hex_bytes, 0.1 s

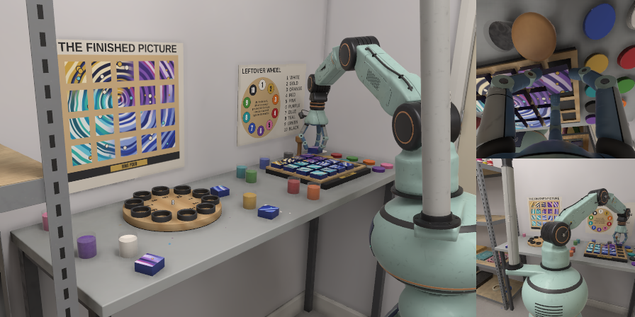R 317 377 1673, 0 100 -2, 100 1 7, 49, tips 0 -33 147, 28 16 146, -28 15 146. Base. Camera 1297, 1 25 97, 100 -2 0

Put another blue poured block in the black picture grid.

814806809800800800C35800800800800800800800800800800800800
